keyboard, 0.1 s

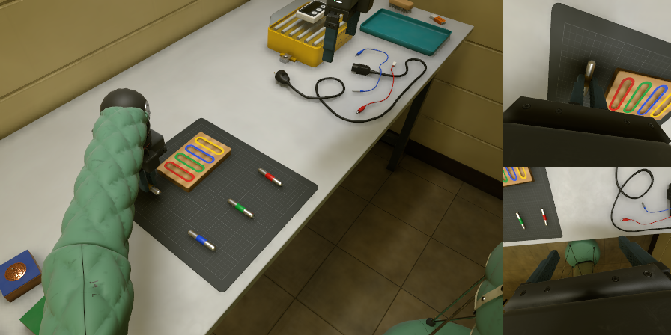R 182 425 723, 0 100 0, 52 0 85, 110. L -235 678 554, 0 100 0, 60 0 80, 12. Camera 710, 0 75 66, 100 0 0

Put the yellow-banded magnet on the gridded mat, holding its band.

L> f3 s1 x12
